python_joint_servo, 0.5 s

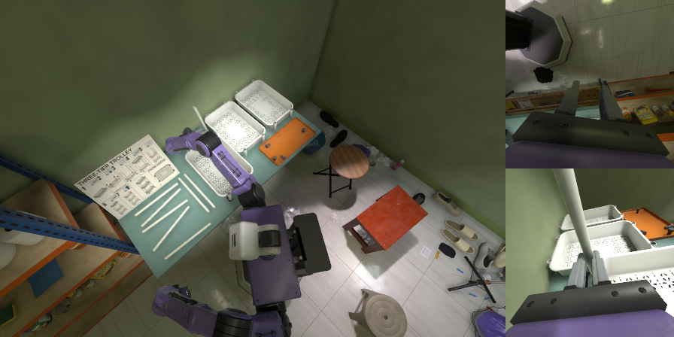R joints 141 44 -24 79 -43 -114 -6, 267 -722 176, -79 -53 -31, -56 83 -1, 14. L joints 162 -9 20 114 16 -54 -41, 430 102 144, 0 -1 -100, 97 25 0, 38. Torso joints 666. Base. Camera 97 87 1259, -5 -43 -90, -99 17 -2
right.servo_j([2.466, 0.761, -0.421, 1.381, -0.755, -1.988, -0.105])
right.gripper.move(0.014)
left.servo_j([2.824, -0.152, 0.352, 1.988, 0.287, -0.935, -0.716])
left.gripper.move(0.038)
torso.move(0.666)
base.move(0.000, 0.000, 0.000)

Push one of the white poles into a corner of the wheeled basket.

right.servo_j([2.437, 0.800, -0.395, 1.356, -0.770, -1.962, -0.114])
right.gripper.move(0.000)
left.servo_j([2.822, -0.161, 0.359, 1.973, 0.294, -0.951, -0.703])
torso.move(0.665)
